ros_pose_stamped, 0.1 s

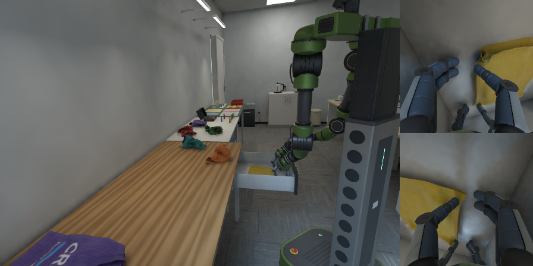R 495 -77 656, 12 17 -98, -54 -82 -20, 26, tips 0 -22 146, 12 21 147, -12 21 147. L 378 31 655, 21 8 -97, 80 55 22, 27, tips 0 23 145, 12 -21 147, -12 -22 147. Base. Camera -610 1168 1411, 85 -45 -27, -49 -87 -6
right_pose: {position: {x: 0.4955, y: -0.0775, z: 0.6560}, orientation: {x: -0.953, y: 0.285, z: -0.031, w: 0.098}}
right_gripper: {position: 0.0263}
right_thumb: {thumb_x: 0.0000, thumb_y: -0.0219, thumb_z: 0.1458}
right_index: {index_x: 0.0115, index_y: 0.0215, index_z: 0.1466}
right_middle: {middle_x: -0.0115, middle_y: 0.0213, middle_z: 0.1467}
left_pose: {position: {x: 0.3782, y: 0.0311, z: 0.6549}, orientation: {x: 0.466, y: 0.877, z: 0.084, w: 0.077}}
left_gripper: {position: 0.0270}
left_thumb: {thumb_x: 0.0000, thumb_y: 0.0227, thumb_z: 0.1453}
left_index: {index_x: 0.0115, index_y: -0.0213, index_z: 0.1468}
left_middle: {middle_x: -0.0115, middle_y: -0.0215, middle_z: 0.1466}
base: {forward: 0.0000, left: 0.0000, turn_left: 0.000}

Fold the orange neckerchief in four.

right_pose: {position: {x: 0.4981, y: -0.0779, z: 0.6782}, orientation: {x: -0.954, y: 0.285, z: -0.025, w: 0.087}}
right_gripper: {position: 0.0368}
right_thumb: {thumb_x: 0.0000, thumb_y: -0.0279, thumb_z: 0.1458}
right_index: {index_x: 0.0115, index_y: 0.0275, index_z: 0.1466}
right_middle: {middle_x: -0.0115, middle_y: 0.0273, middle_z: 0.1467}
left_pose: {position: {x: 0.3776, y: 0.0335, z: 0.6782}, orientation: {x: 0.466, y: 0.879, z: 0.066, w: 0.072}}
left_gripper: {position: 0.0377}
left_thumb: {thumb_x: 0.0000, thumb_y: 0.0287, thumb_z: 0.1453}
left_index: {index_x: 0.0115, index_y: -0.0273, index_z: 0.1468}
left_middle: {middle_x: -0.0115, middle_y: -0.0275, middle_z: 0.1466}
base: {forward: 0.0000, left: -0.0001, turn_left: 0.000}
